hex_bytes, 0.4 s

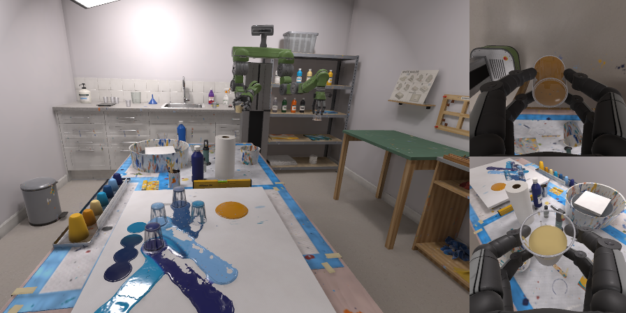R 37 214 1758, -46 50 -73, -85 -1 53, 45, tips 18 -30 146, 18 31 146, -18 29 146, -18 -29 146. L 608 245 1853, 0 100 0, 13 0 -99, 36, tips 19 29 146, 18 -23 146, -18 -20 146, -18 26 146. Base. Camera 559, 1 31 95, 100 -3 0

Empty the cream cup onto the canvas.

801809803800800800C2B8008008008008008008008008008008008007F77FD7FC800800800D6C80080080080080080080080080080080080077861182F
